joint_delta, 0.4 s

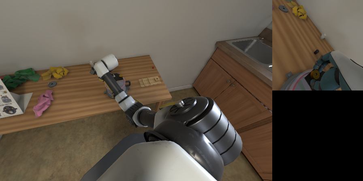R joints 30 3 89 -1 -82 5, 584 -262 143, 0 -1 -100, 100 -10 0, 26, tips 15 26 124, 24 67 125, 6 67 125, -10 40 61, -22 40 55. Torso joints 456. Base. Head -43 53. Camera 46 -54 690, 44 -41 -80, -68 -73 0

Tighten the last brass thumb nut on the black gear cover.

R574615408896419047501t500500500m500500500r500500503l500500502 B500500500 E501500
